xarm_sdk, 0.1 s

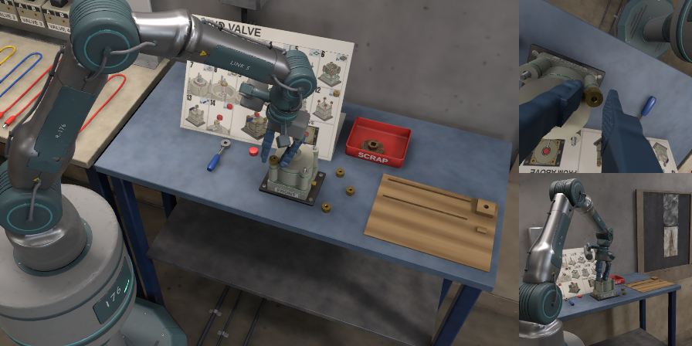R 428 332 118, -21 -2 -98, -97 -11 21, 29. Base. Camera 730 -508 1055, -24 62 -75, 94 35 -1
arm.set_servo_cartesian([428.1, 332.1, 118.2, 167.8, 0.0, -83.5])
arm.set_gripper_position(272)
base.move(0.0, 0.0, 0.0)

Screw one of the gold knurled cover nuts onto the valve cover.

arm.set_servo_cartesian([430.9, 326.5, 117.7, 167.7, 0.0, -54.0])
